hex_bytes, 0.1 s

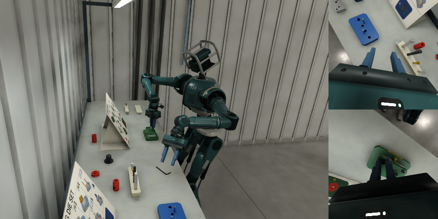R -44 750 1656, 1 100 -1, 83 -1 -56, 14. L 53 638 1005, -29 77 -56, -88 2 48, 44. Base. Camera 817, 2 35 94, 100 -6 0

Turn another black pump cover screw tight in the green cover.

80080180080C8045A6E02800800800800800800999800800800
